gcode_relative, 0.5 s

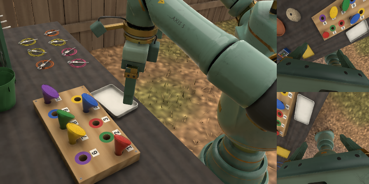R 436 -54 1107, 0 0 -100, 0 -100 0, 110. L 467 338 1121, 4 1 -100, 5 -100 -1, 99. Camera 402 814 1466, 8 -79 -60, -98 -17 9

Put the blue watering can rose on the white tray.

T1 G91 G1 X-22.6 Y-77.2 Z0.0
T2 G91 G1 X55.9 Y-86.7 Z-59.0 A1.9 B-10.4 C9.5 S78.2
